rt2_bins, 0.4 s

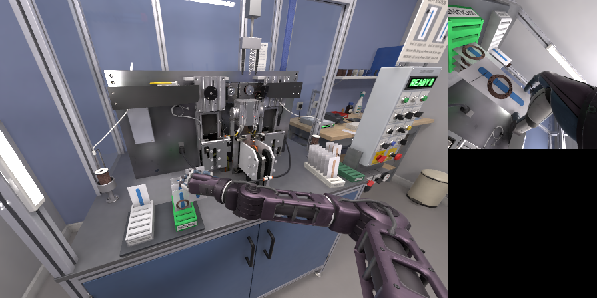R 554 -88 212, 100 0 0, 0 100 0, 31, tips 12 10 94, 13 69 94, 6 38 52, -8 36 47, -18 35 43. Base. Head -20 26. Camera 137 -31 496, 85 -31 -43, -34 -94 0

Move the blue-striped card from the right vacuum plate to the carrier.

0 128 128 128 128 128 128 205 128 128 128 128 128 128 128 128 128 128 128 128 128 128 128 125 171 128 128 128
